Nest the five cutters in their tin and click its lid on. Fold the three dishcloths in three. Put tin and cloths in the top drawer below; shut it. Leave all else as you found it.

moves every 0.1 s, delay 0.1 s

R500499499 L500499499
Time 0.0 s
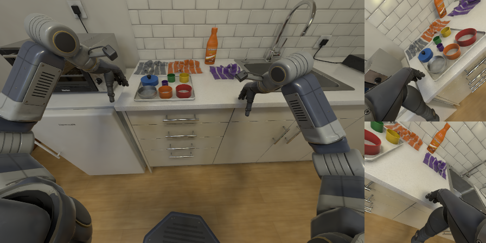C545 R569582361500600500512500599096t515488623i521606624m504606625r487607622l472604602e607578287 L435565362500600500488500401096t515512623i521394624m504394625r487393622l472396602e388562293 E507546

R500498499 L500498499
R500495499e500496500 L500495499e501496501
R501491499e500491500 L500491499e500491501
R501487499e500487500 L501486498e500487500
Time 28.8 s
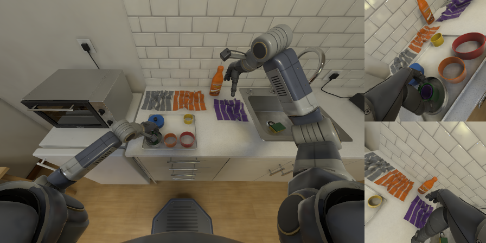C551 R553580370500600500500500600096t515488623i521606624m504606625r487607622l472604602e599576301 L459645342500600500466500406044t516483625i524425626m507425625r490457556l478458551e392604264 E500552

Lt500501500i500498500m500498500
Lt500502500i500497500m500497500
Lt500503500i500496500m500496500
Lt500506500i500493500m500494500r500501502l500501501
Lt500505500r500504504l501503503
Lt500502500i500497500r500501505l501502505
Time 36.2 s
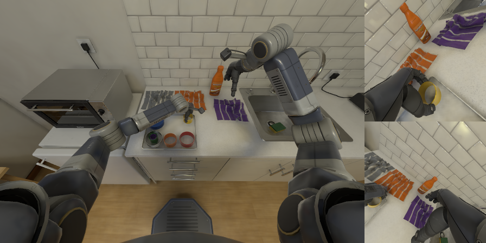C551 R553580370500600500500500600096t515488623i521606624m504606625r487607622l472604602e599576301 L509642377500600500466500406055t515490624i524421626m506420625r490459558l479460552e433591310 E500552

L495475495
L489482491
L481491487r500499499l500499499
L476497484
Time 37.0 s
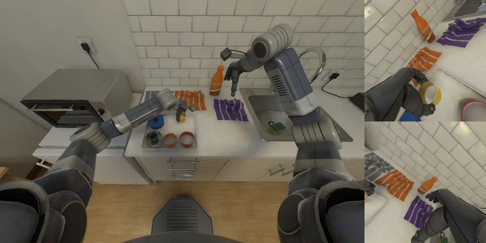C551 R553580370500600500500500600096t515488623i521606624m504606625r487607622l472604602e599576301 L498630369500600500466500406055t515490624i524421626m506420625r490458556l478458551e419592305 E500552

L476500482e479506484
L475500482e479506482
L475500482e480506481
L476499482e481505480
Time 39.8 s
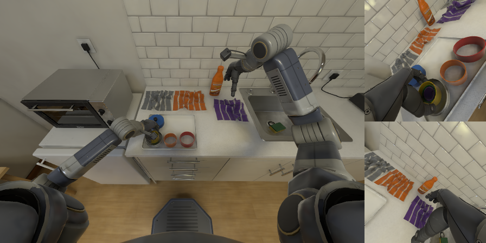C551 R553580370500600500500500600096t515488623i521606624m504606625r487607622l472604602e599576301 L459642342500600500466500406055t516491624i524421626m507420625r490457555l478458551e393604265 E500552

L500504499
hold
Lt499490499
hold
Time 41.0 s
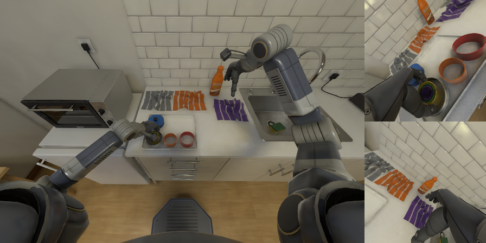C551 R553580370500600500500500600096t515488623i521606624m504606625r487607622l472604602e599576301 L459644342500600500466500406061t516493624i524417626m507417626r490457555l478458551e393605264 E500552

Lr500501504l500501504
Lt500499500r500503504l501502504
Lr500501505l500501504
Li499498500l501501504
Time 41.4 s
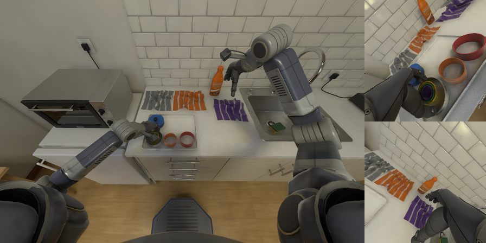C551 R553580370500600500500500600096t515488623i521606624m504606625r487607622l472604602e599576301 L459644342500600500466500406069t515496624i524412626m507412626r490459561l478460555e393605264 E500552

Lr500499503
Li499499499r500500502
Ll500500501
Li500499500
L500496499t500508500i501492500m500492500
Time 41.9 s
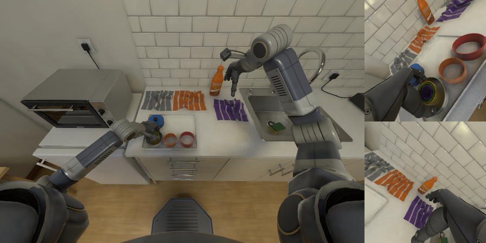C551 R553580370500600500500500600096t515488623i521606624m504606625r487607622l472604602e599576301 L459644342500600500466500406069t515495624i523411625m507412626r490460566l479461559e393605264 E500552

L500491498t500509500i501491500m500491500
L502484498
L505479498i500498500e497491513
L512482497
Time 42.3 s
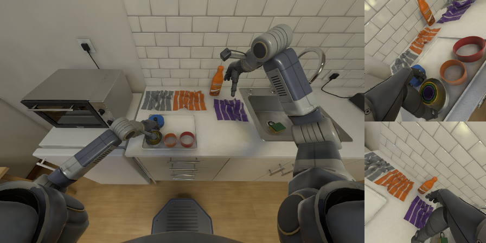C551 R553580370500600500500500600096t515488623i521606624m504606625r487607622l472604602e599576301 L460641342500600500466500406086t515504624i524403625m507403626r490460566l479461560e393604266 E500552

L523490496
L530497495
L532500494
L532500494
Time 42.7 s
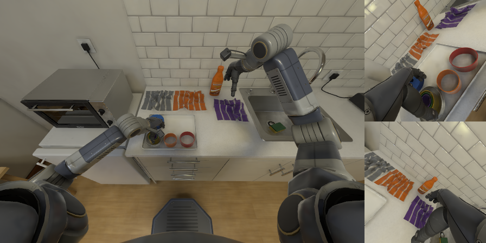C551 R553580370500600500500500600096t515488623i521606624m504606625r487607622l472604602e599576301 L469636341500600500466500406087t515504624i524402625m507403626r490460566l479461560e396603274 E500552

L530501494e517503520
L523504495e513502514
L513507496e508503506
L506506497
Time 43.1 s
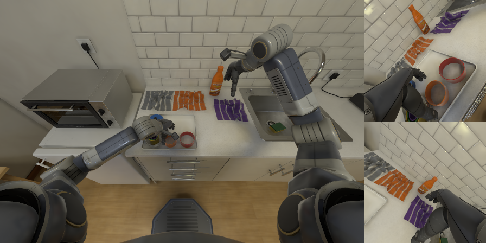C551 R553580370500600500500500600096t515488623i521606624m504606625r487607622l472604602e599576301 L481637339500600500466500406087t515504624i524402625m507403626r490460566l479461560e403605281 E500552

hold
L499500499
hold
hold
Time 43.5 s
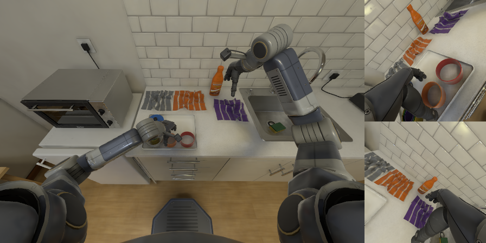C551 R553580370500600500500500600096t515488623i521606624m504606625r487607622l472604602e599576301 L483638338500600500466500406087t515504624i524402625m507403626r490460566l479461560e404606282 E500552

L500503499
L500507500
L499511500
L499513500
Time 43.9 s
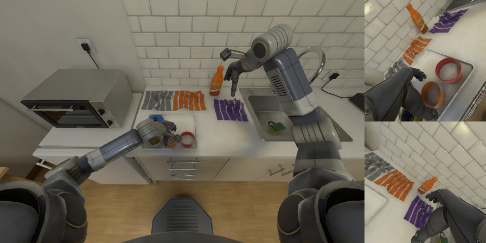C551 R553580370500600500500500600096t515488623i521606624m504606625r487607622l472604602e599576301 L483640339500600500466500406087t515504624i524402625m507403626r490460566l479461560e404607281 E500552

L500511500
L500508499
hold
hold
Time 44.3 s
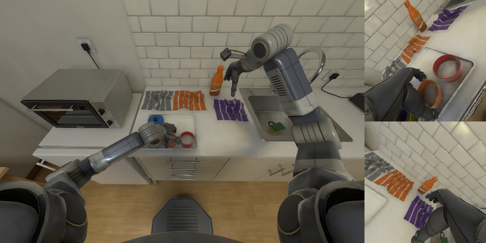C551 R553580370500600500500500600096t515488623i521606624m504606625r487607622l472604602e599576301 L483645339500600500466500406087t515504624i524402625m507403626r490460566l479461560e405608279 E500552

hold
L500500499t500494500i500506500m500505500
hold
Lt500495500i500506500
Lt499495500i500506500m500505500
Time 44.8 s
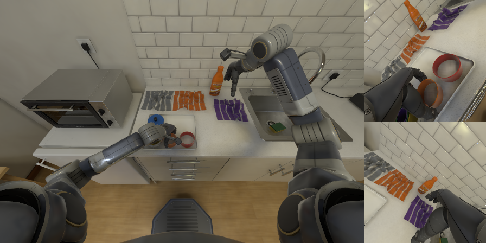C551 R553580370500600500500500600096t515488623i521606624m504606625r487607622l472604602e599576301 L483645339500600500466500406081t516501624i524406625m507405626r490460566l479461560e404609278 E500552

Lt499495500i500506500m500505500
Lt500495500i500506500m500505500
Lt501500500i500501500m500505500
Lt500499500i500501500m500500499
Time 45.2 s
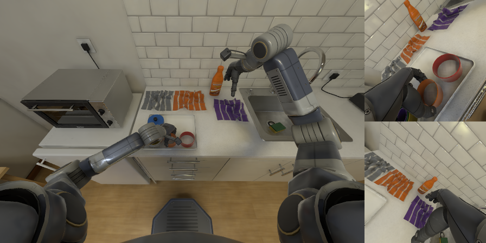C551 R553580370500600500500500600096t515488623i521606624m504606625r487607622l472604602e599576301 L483645339500600500466500406069t515496624i524412625m507412626r490460566l479461560e405609278 E500552

Lt500493500i500503500m500501499r500500499l500500499
Lt500488500i499505500m500503499r500500497l501500497
Lt500488500i499506500m500504500
Lt500488500i499507500m500506500r500500497l501499497
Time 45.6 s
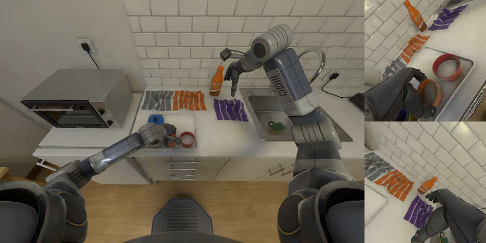C551 R553580370500600500500500600096t515488623i521606624m504606625r487607622l472604602e599576301 L483645339500600500466500406068t515495624i524413625m507412625r490460565l479461558e405609278 E500552

Lr500500497l501499497
Lr500500497
Lr500500497l500500498
L500496499
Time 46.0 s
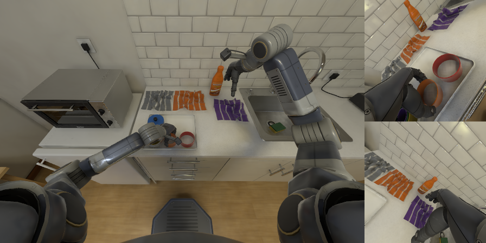C551 R553580370500600500500500600096t515488623i521606624m504606625r487607622l472604602e599576301 L483645339500600500466500406067t515495624i524413625m507413625r490460561l480460555e405609278 E500552

L500490499i500507500r500499497l500500498
L500482499
L499474499e497490512
L497473499t501488500r499499499l500499499e496488512
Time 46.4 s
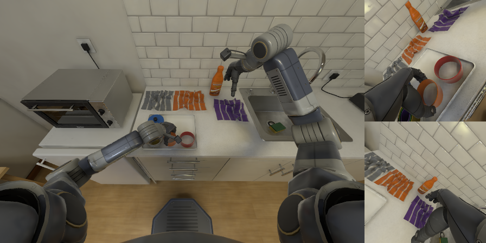C551 R553580370500600500500500600096t515488623i521606624m504606625r487607622l472604602e599576301 L483641339500600500466500406067t515495624i524413625m507413625r491459558l479460552e404607280 E500552

L492476500e494489507
L483484501e489492497
L474493502r500499499l500499499e484496486
L469498503e482497480
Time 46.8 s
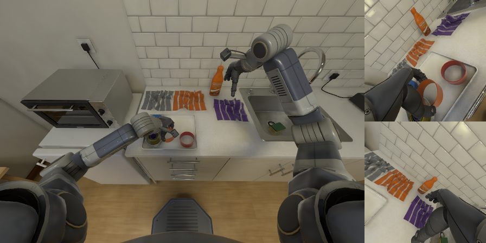C551 R553580370500600500500500600096t515488623i521606624m504606625r487607622l472604602e599576301 L480632339500600500466500406067t515495624i524413625m507413625r490459557l479459552e401603282 E500552

L468499503e483497479
L469500503e485497479
L472503502e487497481
L479506501
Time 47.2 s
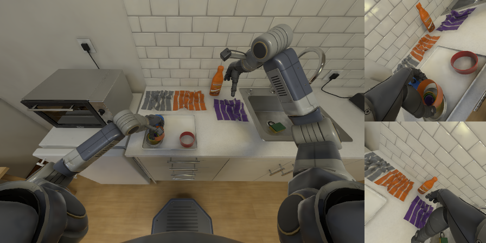C551 R553580370500600500500500600096t515488623i521606624m504606625r487607622l472604602e599576301 L465631341500600500466500406067t515495624i524413625m507413625r490458556l478459551e394602273 E500552

L489508501
L496507500
hold
hold
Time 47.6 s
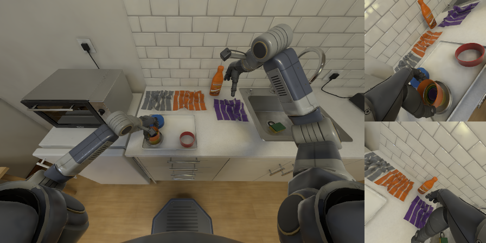C551 R553580370500600500500500600096t515488623i521606624m504606625r487607622l472604602e599576301 L459634342500600500466500406067t515495624i524413625m507413625r490458556l478459551e392602268 E500552

hold
L501502499
L501505499
L501508498
L500510498
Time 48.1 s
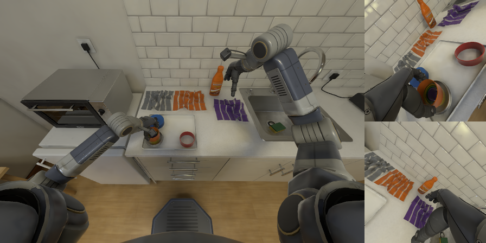C551 R553580370500600500500500600096t515488623i521606624m504606625r487607622l472604602e599576301 L459635342500600500466500406067t515495624i524413625m507413625r490458556l478459551e392603267 E500552

L500511499
L500511499
L500511499
L500511499
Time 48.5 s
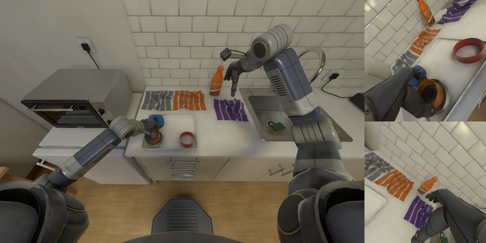C551 R553580370500600500500500600096t515488623i521606624m504606625r487607622l472604602e599576301 L459640342500600500466500406067t515495624i524413625m507413625r490458556l478459551e393605265 E500552

L500509499
L500505499
L499502499
hold
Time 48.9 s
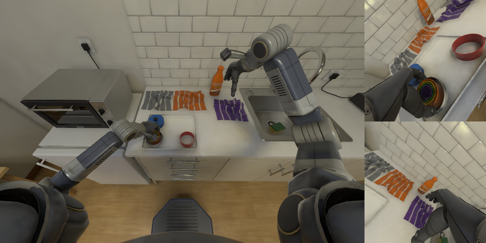C551 R553580370500600500500500600096t515488623i521606624m504606625r487607622l472604602e599576301 L459644342500600500466500406067t515495624i524413625m507413625r490458556l478459551e394606263 E500552

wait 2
Lt501494500i499503500m500502500
Lt499500500i500500501m500500501
Lt500502500i500498500m500498500
Lt500503500i500498500m500497500
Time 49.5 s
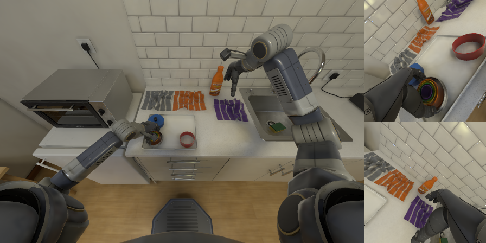C551 R553580370500600500500500600096t515488623i521606624m504606625r487607622l472604602e599576301 L459644342500600500466499406068t515495624i524412625m507412626r490458556l478459551e394606264 E500552

Lt500504500i500496499m500496499
Lt500506500i500494500m500495500r500501502l500501501
Lt500506500m500496500r500503503l501503503
Li500495500r500501506l500502505
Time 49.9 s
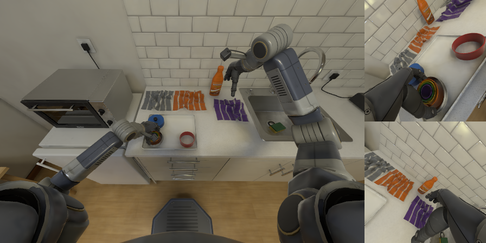C551 R553580370500600500500500600096t515488623i521606624m504606625r487607622l472604602e599576301 L459645342500600500466500406077t515500624i524409625m507408625r490458557l478459551e394606263 E500552

Lt500499500i500498500r500500504
Lr500501503l500500502
Li499500500r500500502l501500502
Lr500500502
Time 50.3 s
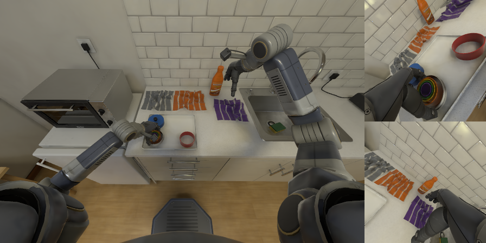C551 R553580370500600500500500600096t515488623i521606624m504606625r487607622l472604602e599576301 L459645342500600500466500406082t515502624i524405625m507406625r490460562l478461556e394606263 E500552

Lr500500502
Lr500500502l500500502
Lr500500502
L500496499t500508500i501492500m500492500l500500502
L500491499t500509500i500494501m500491500
L503484499i500494499
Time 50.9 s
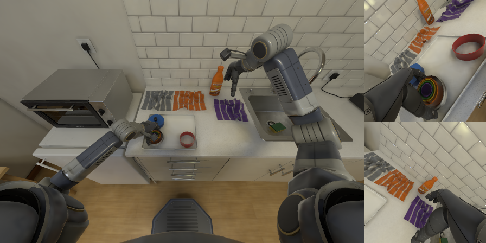C551 R553580370500600500500500600096t515488623i521606624m504606625r487607622l472604602e599576301 L459643342500600500466500406091t515506624i524399626m507401626r490460566l479461559e394606264 E500552

L507479498e498492514
L514482498e501493518
L523490498
L531496498
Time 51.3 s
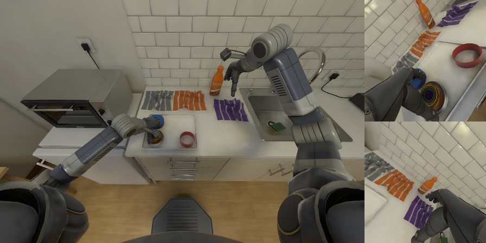C551 R553580370500600500500500600096t515488623i521606624m504606625r487607622l472604602e599576301 L464636342500600500466500406096t515510624i523396625m507397625r490460566l479461560e394604269 E500552

L534499498
L534500497
L533500497e519502523
L533500497e520500524
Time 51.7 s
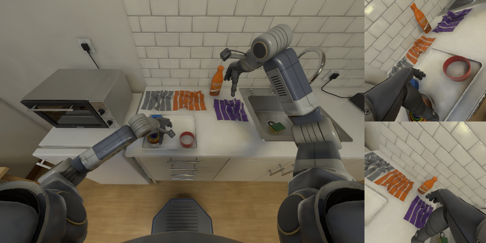C551 R553580370500600500500500600096t515488623i521606624m504606625r487607622l472604602e599576301 L479636341500600500466500406096t515510624i523396625m507397625r490460566l479461560e401606279 E500552

L533499498e522500523
L533499498e523500521
L533500497e524499520
L532501497e524499519
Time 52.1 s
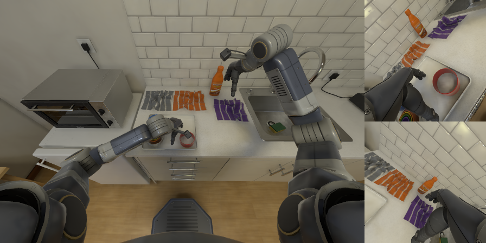C551 R553580370500600500500500600096t515488623i521606624m504606625r487607622l472604602e599576301 L494636340500600500466500406096t515510624i523396625m507397625r490460566l479461560e411606289 E500552

L531501498e524499517
L524503498e519499512
L513506498
L505505498
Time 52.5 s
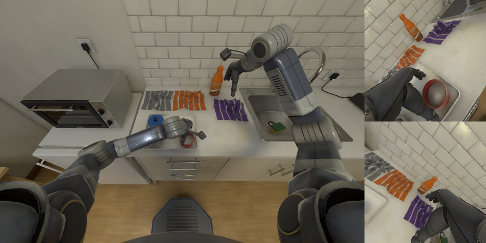C551 R553580370500600500500500600096t515488623i521606624m504606625r487607622l472604602e599576301 L506637340499600500466500406096t515510624i523396625m507397625r490460566l479461560e421605296 E500552

L501502498
hold
L499500499
hold
hold
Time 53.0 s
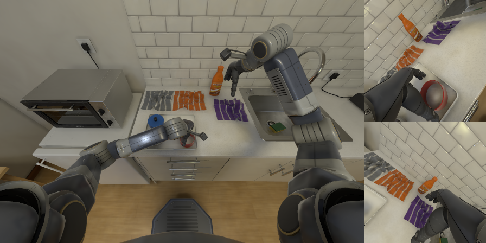C551 R553580370500600500500500600096t515488623i521606624m504606625r487607622l472604602e599576301 L507638340500600500466500406096t515510624i523396625m507397625r490460566l479461560e423605297 E500552

L499502499
L499506499
L499511500
L499513500
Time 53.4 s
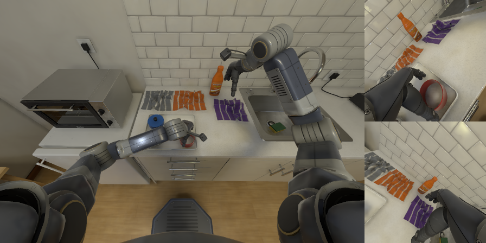C551 R553580370500600500500500600096t515488623i521606624m504606625r487607622l472604602e599576301 L506640340500600500466500406096t515510624i523396625m507397625r490460566l479461560e423606296 E500552

L499511499
L499507499
L499504499
hold
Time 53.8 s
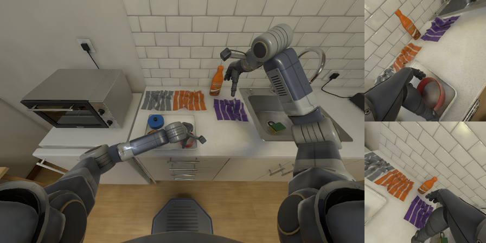C551 R553580370500600500500500600096t515488623i521606624m504606625r487607622l472604602e599576301 L506645340500600500466500406096t515510624i523396625m507397625r490460566l479461560e422608294 E500552

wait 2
Lt500493501i500507501m499505500
hold
Lt500494500i500506500m500505500
Lt500496500i500504500m500505500
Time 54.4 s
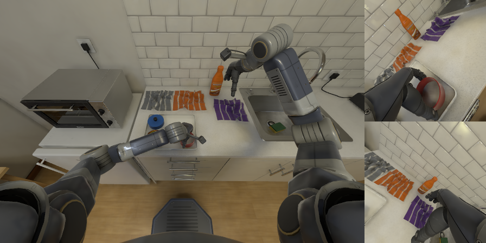C551 R553580370500600500500500600096t515488623i521606624m504606625r487607622l472604602e599576301 L506645340500600500466500406088t515504625i523402626m506401625r490460566l479461560e422608294 E500552

Lt500496500i500504500m500505500
Lt500495500i500505500m500505500
Lt500501500i500499500m500505500
Lt500497500i500501500m500501500
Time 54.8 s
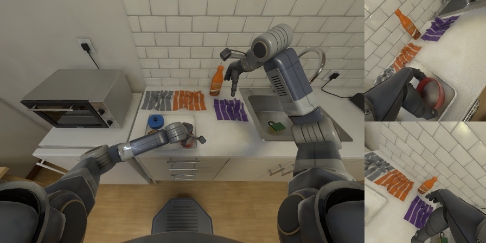C551 R553580370500600500500500600096t515488623i521606624m504606625r487607622l472604602e599576301 L506645340500600500466500406081t515501624i523406625m506406625r490460566l479461560e422608294 E500552

Lt500491501i500503500m500502500r500499498l500500498
Lt500486501i500505501m500503500r500500497l501500497
Lt500489501m500504500r500500497
Lt500489501i500506501m500506500r500500497l501499497
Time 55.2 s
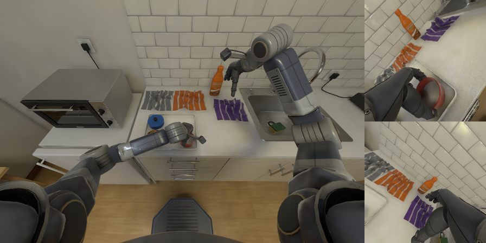C551 R553580370500600500500500600096t515488623i521606624m504606625r487607622l472604602e599576301 L506645340500600500466500406080t515501624i524406625m506406625r490460565l478461559e422608294 E500552

Lr500500497
Lr500500497l500500498
Lt501489501r500500497l500500498
L499497499
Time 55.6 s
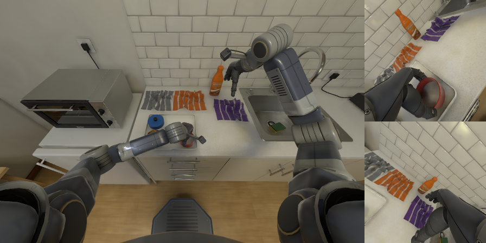C551 R553580370500600500500500600096t515488623i521606624m504606625r487607622l472604602e599576301 L506645340500600500466500406079t515500625i524406626m506406625r490460561l479460555e422608294 E500552

L499491499r500499497l500499498
L500484499
L500476499e501489511
L497473499i499506500r499499499l500499499e499488511
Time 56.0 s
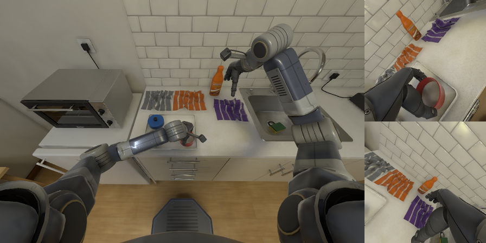C551 R553580370500600500500500600096t515488623i521606624m504606625r487607622l472604602e599576301 L506641340500600500466500406079t515500625i524406626m506406625r491459557l479460552e423607295 E500552

L494475499e497490508
L487482500
L478491500r500499499
L472497500
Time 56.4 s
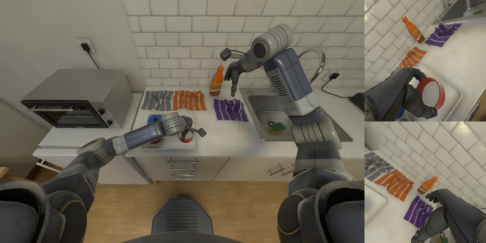C551 R553580370500600500500500600096t515488623i521606624m504606625r487607622l472604602e599576301 L504632340500600500466500406078t515500625i524407625m506407625r490458557l478459552e421603298 E500552

L470499499
L470499500e477501483
L470500500e477499483
L470500500e479500481
